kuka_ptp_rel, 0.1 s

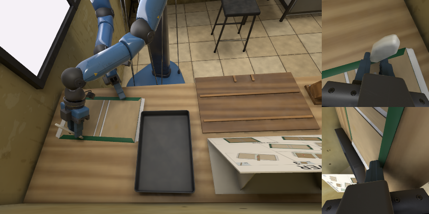R joints -25 -7 104 25 -40 61, 503 49 16, 64 60 -48, -35 -33 -87, 0. L joints -24 36 64 -9 -63 13, 725 -43 58, 61 -13 -79, -21 -98 -1, 23. Torso joints 624. Base. Camera 807 391 620, -43 -22 -88, -30 95 -9

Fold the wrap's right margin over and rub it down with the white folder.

L: PTP_REL {A1 -0.72, A2 -0.56, A3 -0.51, A4 0.46, A5 4.19, A6 -1.49}
L: GRIP(0.0)
